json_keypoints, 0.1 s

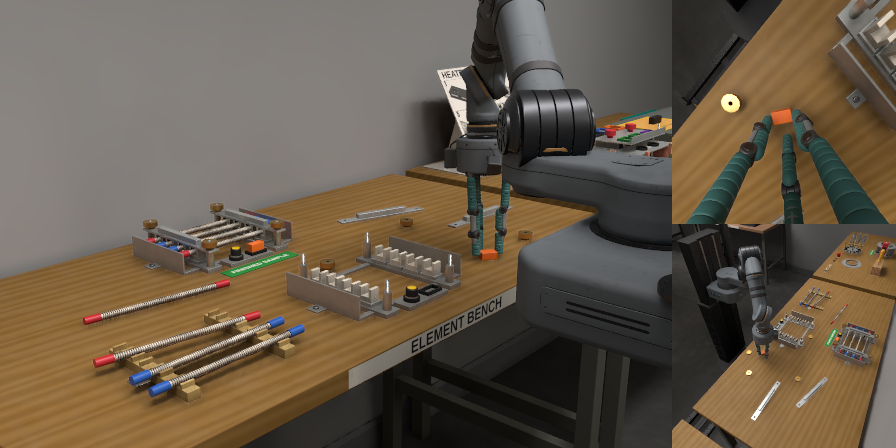R 469 -261 21, -9 6 -99, 6 100 6, 35. Base. Camera -299 936 487, 66 -69 -29, -72 -69 -1
{"arm": {"points": [479.7, -268.2, 139.8, 467.0, -288.3, 19.0, 470.3, -233.2, 22.1]}, "base": [0.0, 0.0, 0.000]}

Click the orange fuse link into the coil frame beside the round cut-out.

{"arm": {"points": [479.7, -268.2, 150.8, 467.3, -284.3, 30.2, 470.0, -237.1, 32.9]}, "base": [0.0, 0.1, 0.000]}
